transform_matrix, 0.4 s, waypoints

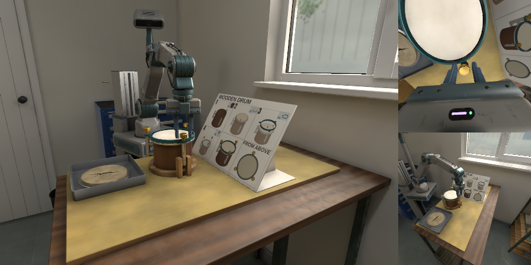R 616 -255 1035, 1 -1 -100, 61 79 0, 34. Base. Camera 1157 -791 1252, -63 72 -27, 75 66 0
matrix: -0.789 0.615 0.006 0.616 0.615 0.789 -0.006 -0.255 -0.009 -0.001 -1.000 1.035; gripper: 0.034
base: 0.000 0.000 0.000

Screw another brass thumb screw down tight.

matrix: -0.953 -0.304 0.003 0.616 -0.304 0.953 -0.010 -0.256 0.001 -0.010 -1.000 1.034
